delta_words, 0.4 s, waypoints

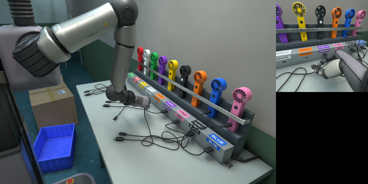R 38 400 708, 18 68 71, 97 0 -24, 3, tips 12 28 104, 13 49 106, 6 37 54, -9 35 48. Base. Camera 1269, 0 43 90, 100 -1 0

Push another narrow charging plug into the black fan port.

R right 83 up 48 near 10 cw 31 close 3t501512497i502488495m500500500r500502499 B500500500
